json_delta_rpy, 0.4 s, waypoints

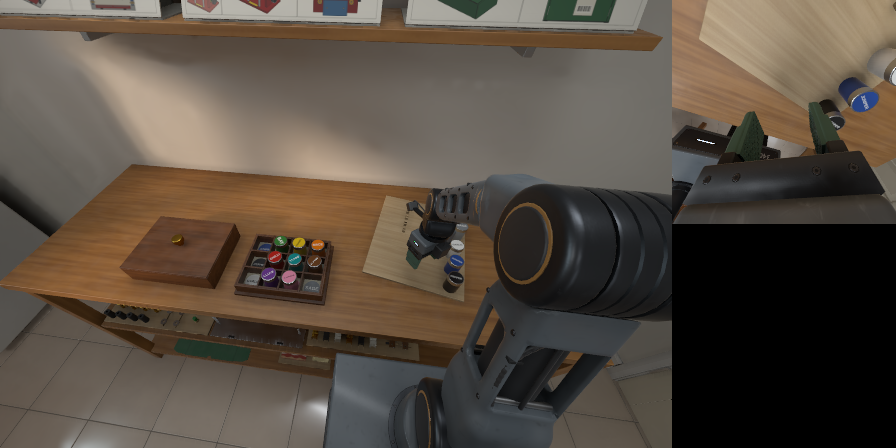R 424 -4 1009, 0 1 -100, 58 -82 0, 57. Base. Camera 18 176 1569, 66 8 -75, 13 -99 0

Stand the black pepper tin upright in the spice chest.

{"arm": {"position": {"x": -13.7, "y": -96.3, "z": -20.5}, "rotation": {"roll": -0.4, "pitch": 0.3, "yaw": -15.3}}}
